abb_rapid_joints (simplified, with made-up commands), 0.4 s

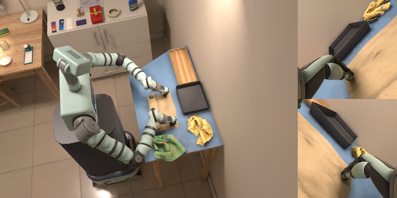R joints 46 40 -55 102 47 -88 92, 519 -132 13, 3 1 -100, 100 -1 3, 0, tips 12 36 105, 18 40 105, 3 37 105. L joints 49 33 -56 97 46 -90 93, 526 87 13, 3 0 -100, -100 1 -3, 0, tips 12 -36 105, 18 -41 105, 4 -38 105. Torso joints 284. Base. Camera 356 -901 1616, 3 53 -85, 98 -20 -9
T_ROB_R: MoveAbsJ [46.1,39.8,-55.0,101.6,46.6,-87.5,92.5], v10, fine, tool0;
T_ROB_R: g_MoveTo 0.0;
T_ROB_R: Set_thumb [11.7,36.0,105.5];
T_ROB_R: Set_index [17.7,40.5,104.9];
T_ROB_R: Set_middle [3.2,37.5,105.3];
T_ROB_L: MoveAbsJ [49.1,32.7,-56.1,96.6,46.2,-90.0,92.8], v10, fine, tool0;
T_ROB_L: g_MoveTo 0.0;
T_ROB_L: Set_thumb [11.9,-36.2,105.5];
T_ROB_L: Set_index [17.9,-40.8,105.1];
T_ROB_L: Set_middle [3.7,-38.3,105.5];
Set_torso [283.8];
Set_base [0.0,0.0,0.0];

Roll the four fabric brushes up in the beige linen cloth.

T_ROB_R: MoveAbsJ [45.9,39.7,-55.1,101.6,47.0,-87.7,92.4], v10, fine, tool0;
T_ROB_R: g_MoveTo 0.1;
T_ROB_R: Set_thumb [13.4,48.2,102.1];
T_ROB_R: Set_index [16.6,32.8,102.0];
T_ROB_R: Set_middle [3.7,35.5,104.0];
T_ROB_L: MoveAbsJ [48.9,32.7,-56.2,96.9,46.1,-90.2,93.0], v10, fine, tool0;
T_ROB_L: Set_thumb [13.4,-47.8,102.0];
T_ROB_L: Set_index [16.7,-32.7,102.0];
T_ROB_L: Set_middle [3.5,-35.4,103.9];
Set_base [0.0,-0.1,0.0];
